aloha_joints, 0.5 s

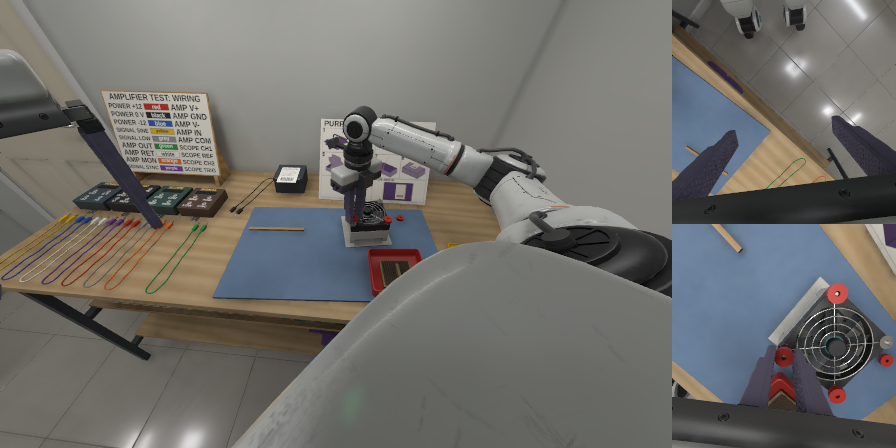R joints 44 70 -36 97 77 -101 -151, 428 -453 120, 0 0 -100, -18 -98 0, 23. L joints 126 11 -98 77 124 -97 66, 441 15 363, 0 0 -100, 0 100 0, 128. Torso joints 393. Base. Head -47 43. Camera 127 -60 548, 50 -53 -68, -73 -69 0
[2.191, 0.184, -1.716, 1.337, 2.168, -1.690, 1.145, 1.00, 0.770, 1.225, -0.631, 1.693, 1.343, -1.764, -2.638, 0.18, 0.393, 0.000, 0.000, 0.000, -0.812, 0.749]

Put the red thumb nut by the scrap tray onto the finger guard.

[2.191, 0.183, -1.717, 1.336, 2.168, -1.691, 1.145, 1.00, 0.747, 1.223, -0.639, 1.688, 1.333, -1.734, -2.640, 0.00, 0.393, 0.000, 0.000, 0.000, -0.812, 0.749]
